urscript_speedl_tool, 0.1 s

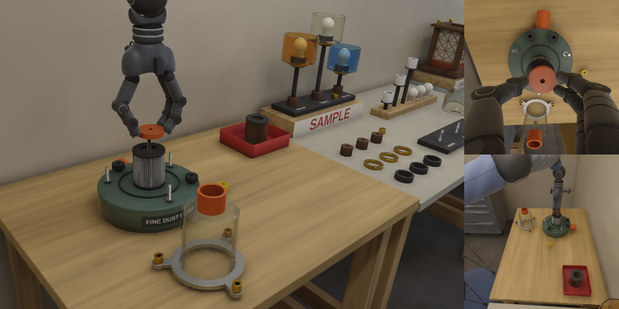R -149 363 891, 1 100 0, 80 -1 60, 48, tips 0 -36 177, 15 35 178, -15 35 178. Camera 1345, 3 43 90, 100 -7 0

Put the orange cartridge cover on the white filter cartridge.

speedl(in_tool([-0.003, -0.007, 0.004, 0.00, 0.00, 0.00]), a=5)
rq_move(198)
set_thumb([0.000, 0.000, 0.000])
set_index([0.000, 0.000, 0.000])
set_middle([0.000, 0.000, 0.000])
